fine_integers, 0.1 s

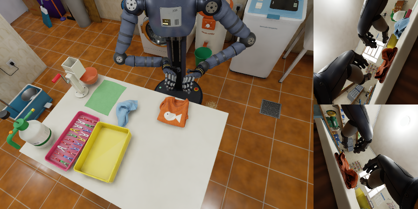R 433 11 954, 92 -10 -37, 36 56 74, 23, tips 15 28 124, 21 66 125, 4 66 125, -13 66 122, -28 68 109. L 444 121 949, 92 -10 -37, -25 59 -77, 23, tips 15 -28 124, 21 -66 125, 4 -66 126, -13 -66 121, -28 -68 109. Base. Camera 1117 149 1879, -51 -18 -84, -15 98 -12
43274,1131,95384,9848,17302,5371,2319,1524,2763,12424,2082,6600,12545,404,6563,12525,-1285,6624,12172,-2773,6789,10926,44415,12085,94899,-8546,18300,-7058,2312,1480,-2766,12406,2068,-6596,12503,393,-6561,12564,-1268,-6611,12139,-2781,-6838,10946,0,0,0

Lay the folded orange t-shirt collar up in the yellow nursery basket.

43376,906,95611,10149,17473,5349,1431,1524,3204,12424,2082,6158,12544,405,6236,12527,-1285,6133,12172,-2770,6395,10926,44703,12291,95190,-8773,18544,-6983,1497,1480,-3110,12406,2068,-6252,12502,393,-6073,12467,-1268,-6217,12139,-2780,-6346,10945,15,0,2
